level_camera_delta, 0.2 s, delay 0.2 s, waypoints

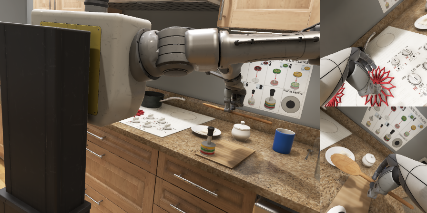R 312 252 1014, 1 100 0, 66 0 75, 0, tips 18 38 122, 19 61 123, 7 49 68, -11 47 60. L -141 269 1382, 1 100 -2, -74 0 -67, 49, tips 13 -19 134, 24 -83 136, 6 -84 135, -11 -84 131. Base. Camera 424, 3 25 97, 99 -10 0

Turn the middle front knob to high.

R501500500500500500499t500506499i501494497m500499501r500500500 L580550520496493496501t500500500i500500500m500500500r500500500 B500501500
